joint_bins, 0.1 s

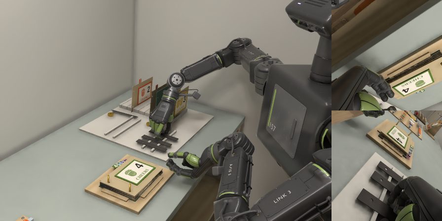R joints 79 98 -103 108 119 -43 -61, 334 -418 861, -1 0 -100, 63 78 0, 16, tips 17 25 106, 17 69 107, 6 44 74, -9 40 66, -22 39 60. L joints 53 7 -93 124 5 -86 -103, 358 -142 938, 83 -56 0, 6 9 99, 14, tips 15 -33 124, 23 -61 125, 7 -62 126, -10 -40 66, -22 -39 60. Torso joints 417. Base. Camera 567 738 1528, -18 -89 -42, -98 17 7

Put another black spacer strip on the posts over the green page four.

128 128 128 128 128 128 128 38 128 130 128 128 126 128 128 128 128 128 128 128 128 128 128 128 128 128 128 128 128 128 36 128 128 128 128 128 128 128 128 128 128 128 128 128 128 128 128 128 128 128
